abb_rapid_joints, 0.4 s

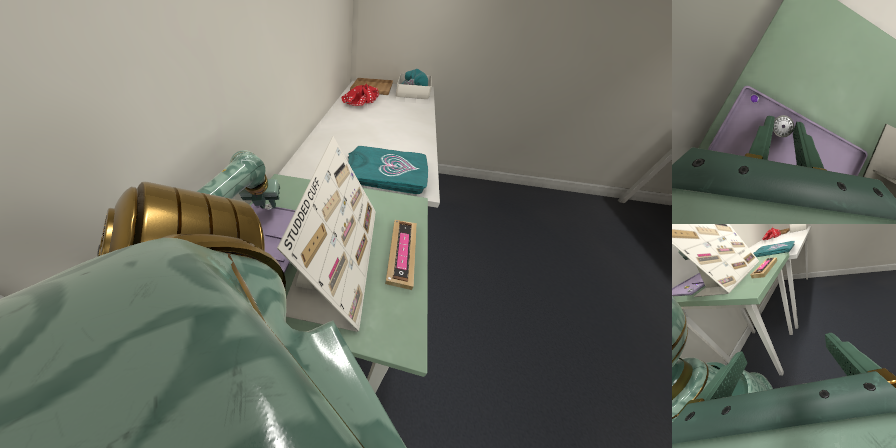R joints -39 41 11 128 -94 53 -95, 276 -215 71, 42 81 -42, 89 -45 3, 110. L joints -28 44 51 90 69 -88 -126, 223 729 43, 19 35 -92, 88 -48 0, 28. Torso joints 331. Base. Head 60 45. Camera 109 71 570, 35 62 -70, 87 -50 0
T_ROB_R: MoveAbsJ [-39.1,40.9,10.9,128.5,-93.6,53.1,-94.5], vmax, fine, tool0;
T_ROB_R: g_MoveTo 110.0;
T_ROB_L: MoveAbsJ [-28.4,44.0,51.3,90.0,69.1,-87.8,-125.8], vmax, fine, tool0;
T_ROB_L: g_MoveTo 27.8;
Set_torso [330.6];
Set_base [0.0,0.0,0.0];
Set_head [60.1,44.6];

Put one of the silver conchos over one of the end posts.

T_ROB_R: MoveAbsJ [-39.2,40.9,10.9,128.4,-93.5,53.1,-94.6], vmax, fine, tool0;
T_ROB_L: MoveAbsJ [-24.0,59.2,49.9,84.1,79.9,-96.4,-120.8], vmax, fine, tool0;
T_ROB_L: g_MoveTo 24.0;
